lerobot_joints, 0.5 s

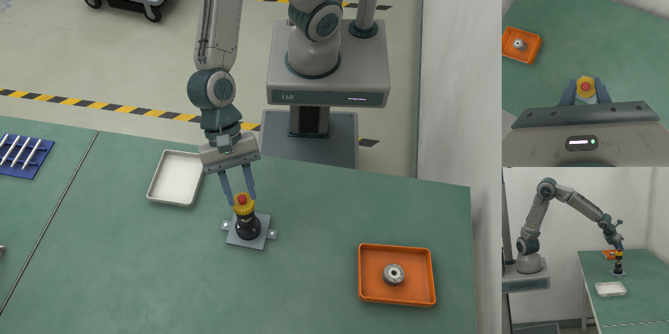R joints 56 25 41 108 18 27 121, 606 -130 973, 54 23 -81, 39 -92 -1, 34. Torso joints 446. Camera 994 -3 1702, -53 -13 -84, -11 99 -8
{"j1.pos": 55.8, "j2.pos": 24.6, "j3.pos": 41.1, "j4.pos": 108.2, "j5.pos": 18.3, "j6.pos": 27.4, "j7.pos": 121.5, "grip.pos": 31, "t1.pos": 446.1}

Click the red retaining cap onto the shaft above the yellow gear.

{"j1.pos": 64.6, "j2.pos": 13.4, "j3.pos": 43.2, "j4.pos": 106.1, "j5.pos": 25.4, "j6.pos": 41.8, "j7.pos": 117.2, "grip.pos": 31, "t1.pos": 446.1}
